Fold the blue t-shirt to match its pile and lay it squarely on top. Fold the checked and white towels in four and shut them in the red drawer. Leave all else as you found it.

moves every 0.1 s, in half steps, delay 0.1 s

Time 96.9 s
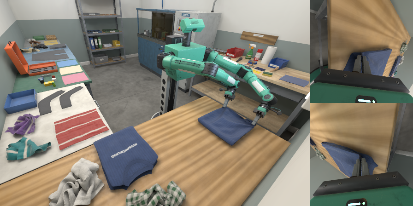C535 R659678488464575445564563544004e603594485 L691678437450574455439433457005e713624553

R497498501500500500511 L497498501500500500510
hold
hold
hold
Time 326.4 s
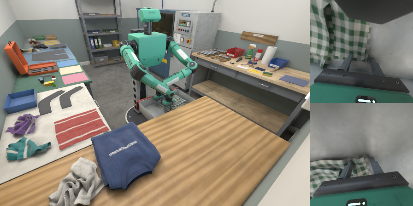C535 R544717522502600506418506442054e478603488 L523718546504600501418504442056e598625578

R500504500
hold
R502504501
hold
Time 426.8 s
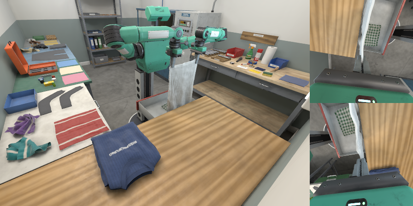C535 R538591487500600500558500419003e452539452 L590596524500600500442500581003e652553590

hold
hold
hold
hold
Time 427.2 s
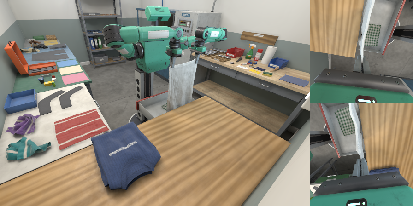C535 R538592487500600500558500419003e452539452 L590596524500600500442500581003e652553590

hold
hold
hold
hold
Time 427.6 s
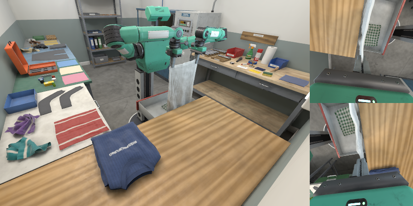C535 R538592487500600500558500419003e452539452 L590596524500600500442500581003e652553590

hold
hold
R507500492 L508500491
R515502478 L516502479
R526506462 L526506462
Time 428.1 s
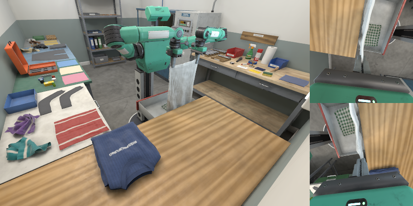C535 R539592486500600500558500419003e452539452 L591596522500600500442500581003e652553590

R535508451 L535508451
R538508446 L538508446
R537508447e526508494 L538506446498500499500e496506479
R536508449e527506497 L537506447
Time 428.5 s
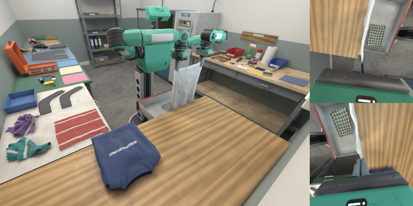C535 R547593475500600500558500419003e456542450 L598598512500600501442499581003e652556586

R536508449 L538506448
R537510447 L538510448
R538512446 L538512446
R536518449498500499500 L537518447497500498500
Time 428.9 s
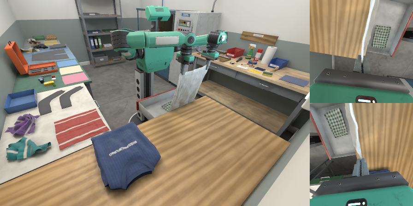C535 R555595464500600500558500419003e462544449 L606600501500600501442500581003e651558581

R535522451497500498500 L536522449495500497500e493510475
R534524452495500497500 L534524452495500497500
R534524452495500497500 L534524452495500497500
R535526451495498497500 L535526451495500497500
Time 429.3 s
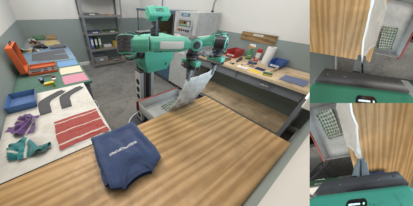C535 R562600453501600498558498418003e468547448 L614605490501600498442502581003e649560576

R535528451e535518499 L537528450
R535528451495500497500e534516501 L535528451496500495500
R535526451e534520501 L535526451
R534526452495500497500e537522500 L535524451494500494500
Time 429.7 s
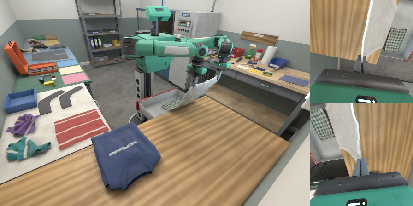C535 R570606442503600496558495419003e474551448 L622611479503600496442505581003e648564570

R533524450494500494500 L537522450493500496500
R536524449492500493500 L536522449491500495500
R536520449491500495500 L537520447491500495500
R537520447490498494500 L537518447491500492500e480510466
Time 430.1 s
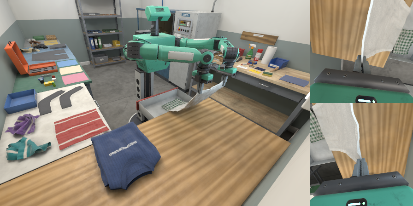C535 R578612432506600492558490419003e481555448 L630616468506600492442510581003e645567564

R537518447491498492500 L538518448491500492500e479508465
R536520449491500492500 L537518447491500492500
R536520449491500495500 L537518447491500492500
R537520447490500494500 L538518448491500492500
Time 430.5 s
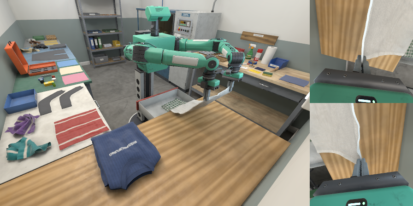C535 R586616420510599486557483420003e488559449 L638621456510599487443517580003e641569558

R535520451491500495500 L537518450490500494500
R528514458492500493500 L530516459491498495500
R518510471493500496500 L519508470
R508502486 L509502484498500496500
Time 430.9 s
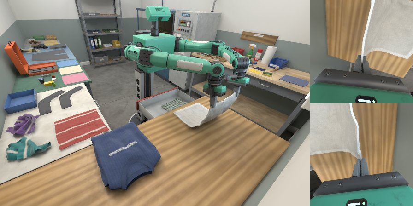C535 R593620410513597482557477421003e496564451 L645625446513597481443523579003e637573551

R501498498498500499500
hold
hold
hold
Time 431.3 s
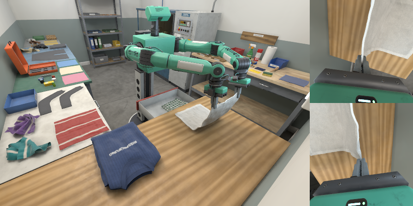C535 R594621409514597480557476421003e498564451 L646625445514597481443524579003e635573549

hold
hold
hold
hold
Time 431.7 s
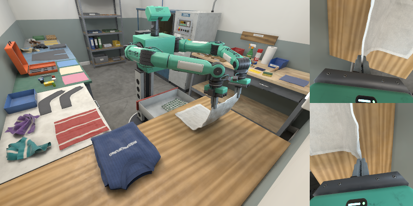C535 R594621409514597481557476421003e498565451 L646625445514597481443524579003e635573549

hold
hold
hold
hold
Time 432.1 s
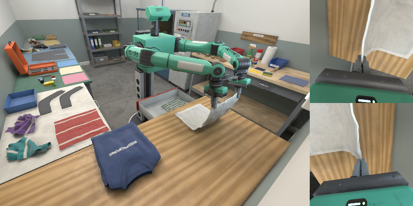C535 R594621409514597481557476421003e498564451 L646625445514597481443524579003e635573549

hold
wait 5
R494506510498502499500 L497506510498502499500
R491514520 L495516518497504501500
R488524533498504499500 L492530526499506502500e516512521
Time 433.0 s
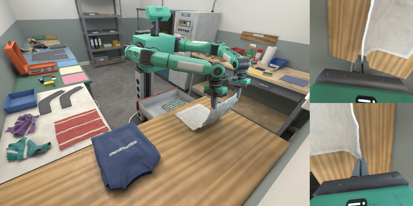C535 R594621410514597480556476421003e497564451 L646625445514597480444524579003e636573550

R486532540500506500500 L489538531499506502500
R482536545500508500500e485504494 L487540534498506499500
R480536544498506499500 L484538537497506498500
R478532543496504495500 L480534539495504497500
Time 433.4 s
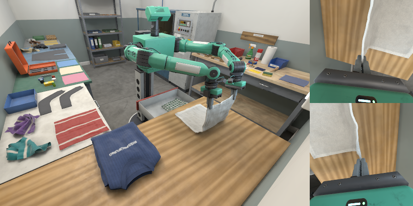C535 R591628417513597479553476419003e493565449 L644633451513597479447525581003e641576556

R475530544494502494500 L477532540493502496500
R474528543493500496500 L476530539493500496500
R474530543493500496500 L476528539493500496500
R475530541491500495500 L476528539491500495500
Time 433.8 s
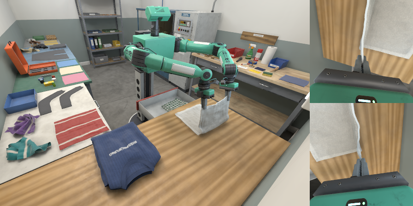C535 R586635426515596475551471419003e486565447 L640640459515595474449530581003e646579564

R475530541491500495500 L476530539491500495500
R473530540492500493500 L476530539491500495500e515512527
R473532540492500493500 L476532539494500494500e511508522
R473534540491500495500 L476530539492500493500
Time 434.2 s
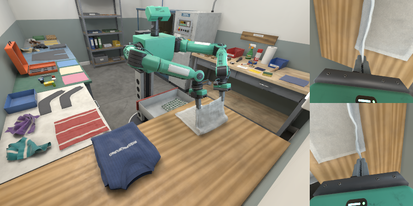C535 R581642434519593470549464421003e481565446 L635647467519593469450536579003e650581572

R475534541491500495500 L474532538491500495500
R476530539491500495500e497504498 L477530537491500495500
R475532541491500495500 L477532537491500495500
R476532539491500495500 L477532537491500495500
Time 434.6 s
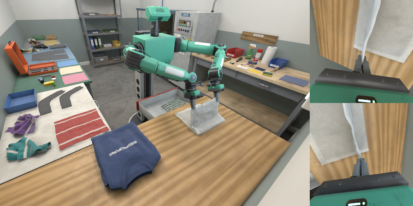C535 R576649442523591464548458423003e478566445 L630654474522590464452543576003e653584578

R475534541491500495500 L475532536491500495500
R474534538491500495500 L477532537491500495500
R474534538492500493500 L477534537492500493500
R477534537491500492500 L478534536491500492500
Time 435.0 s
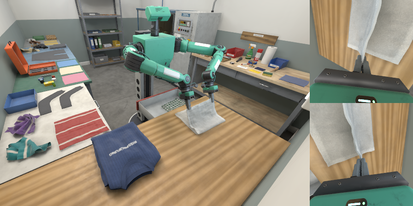C535 R571656450526587459546451426003e478569444 L625661482525587458453549574003e654588583

R476536539490500494500 L476534535491500492500
R477536537488500493500e512530500 L479534534490500494500
R477536537488500493500e515530502 L479534534488500493500e499528513
R477536537488500493500e513536501 L478536536488500493500
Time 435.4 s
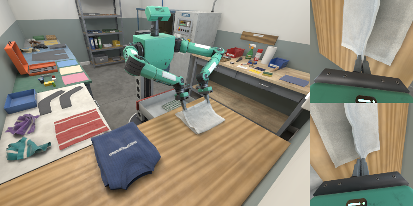C535 R567664457530583453544444430003e478575444 L621668489530583452456556570003e655594587

R478534536490500494500e515538502 L477532533488500493500
R479530529491500495500e513534501 L482528529492500493500
R485518522493500496500e513518501 L486516520494500494500
R491512511e504512500 L490512513
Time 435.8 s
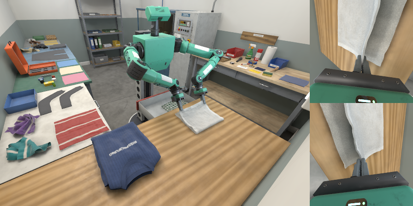C535 R562671464533578447541437434003e481581444 L617675495533577446458563565003e655600590

R497502505498500499500
hold
hold
hold
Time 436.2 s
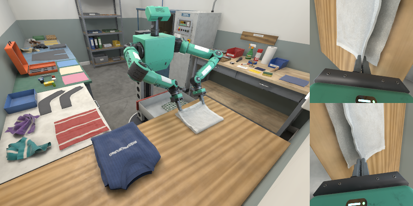C535 R561673466534577445541436435003e482583444 L616677496534577446459564565003e655602590

hold
hold
L498496499
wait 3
R496502502 L499500502
R494508506 L498504503
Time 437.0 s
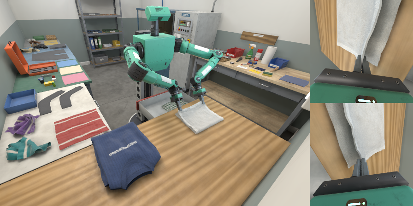C535 R561673466534577445541436435003e482583444 L616676496534577446459564565003e655601590

R492514509 L496506507
R491518511 L496508507
R489520512499500497500 L497508510
R489518512 L497510510
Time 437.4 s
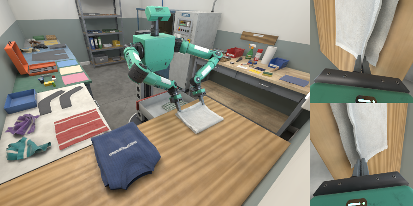C535 R560676467534577445541436435003e483586445 L616678497534577445459564565003e655602591

R491514511 L496508507
R493510508 L497504505
R495506504
L499500502
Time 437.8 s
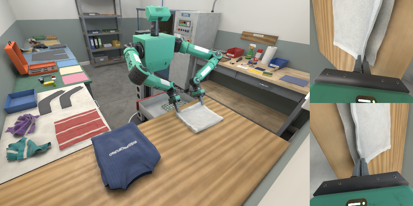C535 R559679469535576445540435435003e483589445 L615680498534577445459564565003e655604591

R499498502500500500500
hold
hold
R498498499500500500511 L497496501500500500511
hold
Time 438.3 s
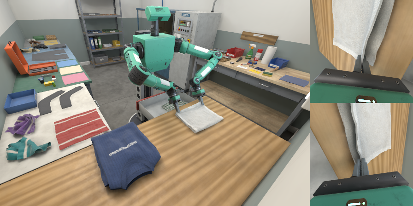C535 R559679469535576446540435435003e483589445 L615680498534577446459564565003e655604591

hold
hold
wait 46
R499498502500500500510 L499498502498500499510
R499496502 L499496502
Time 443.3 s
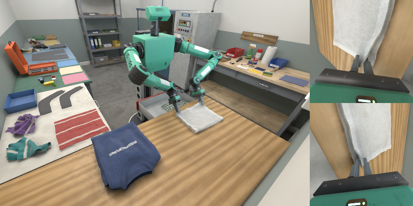C535 R559679469535576446540436435014e482589445 L615680498534577445459564565014e655604591

R496494502500500500510 L498494503500500500510
R493486508 L494486506
R490480513500500500503 L490478513500500500503
R487472518 L487472518
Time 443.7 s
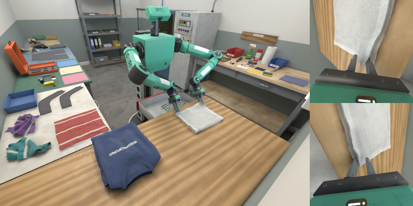C535 R558678470535577446541436435030e482588445 L615678499534576445459565565030e655603592

R486468520500502500500e499478497 L484468521502500501500
R488460514507508504500 L478460518508492507500
R490454506516514509500 L475454516515484511500
R489452499523518513500 L473450512518480513500
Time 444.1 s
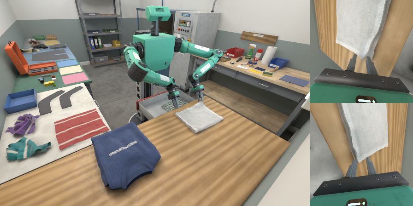C535 R556671473531579447539439432030e482584444 L612671503534579449455561565030e656600593

R491452495524520511500 L472452509519478515500e496468463
R494454494524520511500 L470452508519478515500
R498458492524522511503 L471454507519478515503
R505468480521524507500 L470466497516476516500
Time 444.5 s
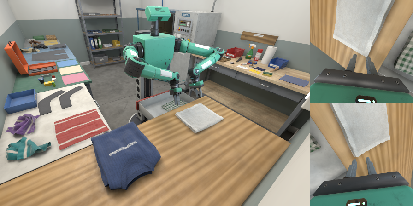C535 R555661472517589458533455417030e478577444 L606661505531588465439547564030e655594586

R510480466520526502500e485490498 L467478486512474516500
R515488458518528501500 L467486477509474517500
R516488456516528500504 L466488474509474517504
R516490459516526500500 L466488474509474517500
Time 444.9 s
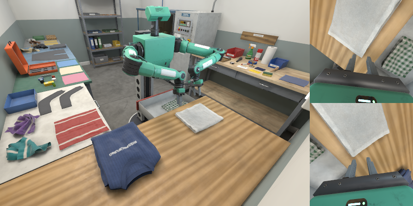C535 R557657465508595469517468407037e475574443 L600657501525594478423533555037e652593578

R514490460516526500500 L465488476509474517500
R514488460517528498500 L468486475508474518500
R516488459517528498505 L466486474508474518505
R516488459518528501500 L466486474509474517500
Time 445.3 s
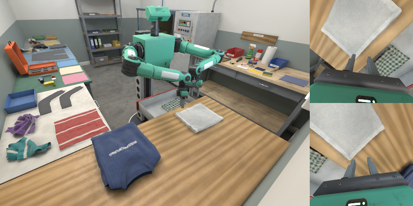C535 R561655456504598480498480402042e473576443 L593655496516598489411519541042e648595569

R516490459518528501500 L466486474509474517500e478502462
R516488459516526500500 L466486474508474518500
R518488460516526500504 L466488474507474516504
R519490462516528500500 L464496475506472510500
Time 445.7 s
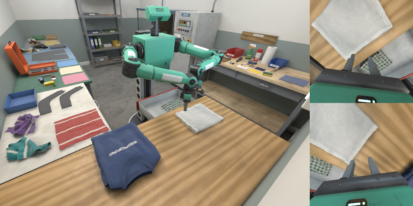C535 R565653447500600492479493403046e473577443 L586652490505600497403505524046e644596562

R520496465514530499500 L460504473503470506500
R520504468510530499500 L458512469500470500500
R521514471505530498500 L458514469500468496500
R525518473504532498500 L455516470498468495500
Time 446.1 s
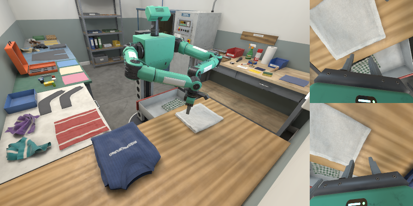C535 R569653439500600502459502409046e477580443 L578654483502600500400502503046e638598554

R525520473502532497503 L455518470498468495503
R525518473502532497500 L457518471500468496500e455508454
R525520475504532498500 L458518469500468496500
R525520475504532498500 L458516469498468495500
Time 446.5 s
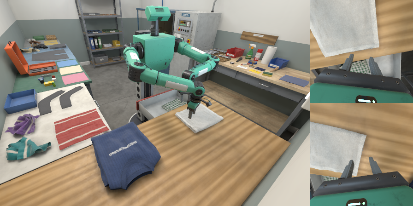C535 R574658433503600504439505421049e481584444 L569658477506600502402506479049e630601545

R525518473504532498503 L457518471498468495500
R525518473504532498500 L457518471498468495500
R524518474502532497500 L458516472498470495503
R520514481502526497500 L464512478499474497500
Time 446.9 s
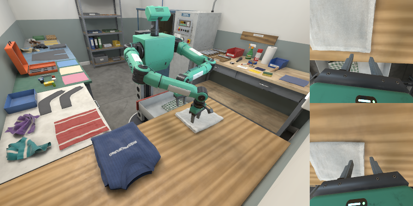C535 R580662427506600507422509438052e487588446 L560662470509600503410509457050e620603537

R514510487501518498500 L474508485499482497500
R507504495500510500500 L488504493498490499500
hold
hold
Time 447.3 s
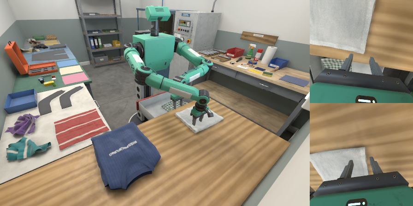C535 R582664424508599507416510447052e490590447 L556664466510599504416510447052e613605532

hold
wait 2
R501498503
R503496502
hold
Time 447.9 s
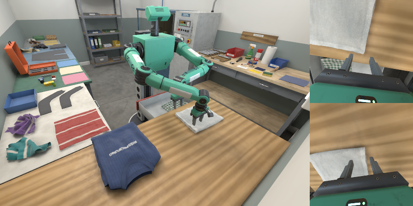C535 R582664424508599507416510447052e490590447 L556664467510599503416510447052e613605533

hold
R498498503
L501498503
R498504503 L501506503
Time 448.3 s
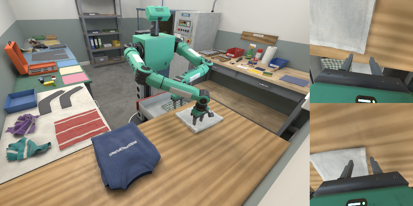C535 R583664424508599507416510447052e491590447 L556664467510599503416510447052e613605533

R501516503 L502518504
R502532505 L502534504
R502548505 L503548502e493520501
R501558507e522528510 L503556502502500501500
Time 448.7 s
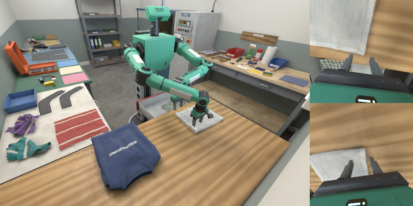C535 R583667424508599507416510447052e491592448 L556667467510599503416510447052e613607533

R502560505e523530513 L504558500
R502550505 L503552502
R500540504 L502542504
R500522504 L501524503
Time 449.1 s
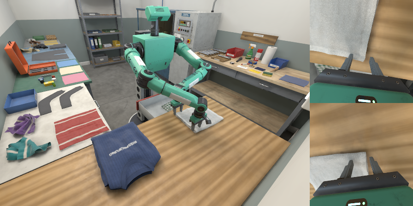C535 R583680425507599507416510447052e494598449 L557680466509599504416510447052e611612534

R500510504 L501510503
hold
hold
hold
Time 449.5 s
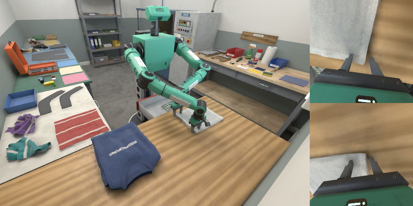C535 R583683425508599507416510447052e495600450 L557683467509599504416510447052e611614534

R499498502 L499500502
R498502503 L499502502
R500504504 L501504503
R500506504 L501506503
R501506503 L501506503
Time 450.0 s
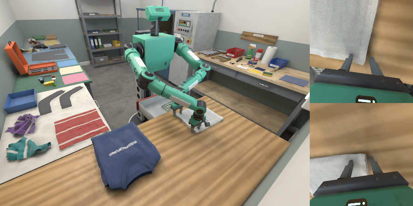C535 R583684425508599507416510447052e495600450 L557684466509599504416510447052e611614534

R501506503 L501506503
R501506503 L501506503
L501508503
hold
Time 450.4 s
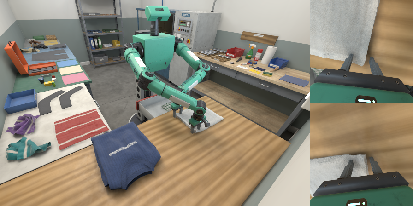C535 R583684425508599507416510447052e495601450 L557685467510599504416510447052e611615534

L501508503
hold
hold
R502506505500500500494 L502506504500498500494
R503506506 L504506505
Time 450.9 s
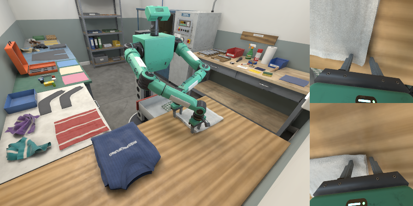C535 R583684425508599507416510447052e495601450 L557685467509599504416510447050e611615534

R505506507500500500492 L506506506500500500493
R506506506500498500494 L508506507
R505506507500498500492 L508506507500500500493
R503504506499500502493 L508506507
